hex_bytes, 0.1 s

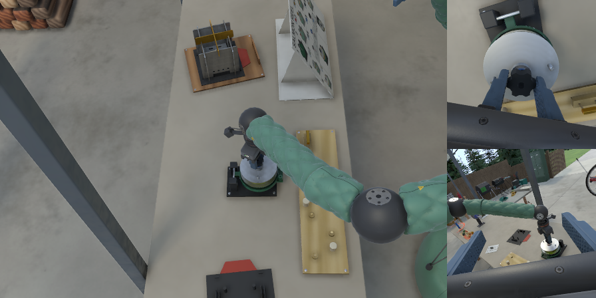R 334 924 1091, -74 7 -66, -66 12 75, 110. L -30 1342 832, 0 100 0, 51 0 86, 37. Camera 1484, -9 83 55, 99 10 0

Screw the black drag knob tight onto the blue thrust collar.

8008007FF800800800000800801800800800800C1B
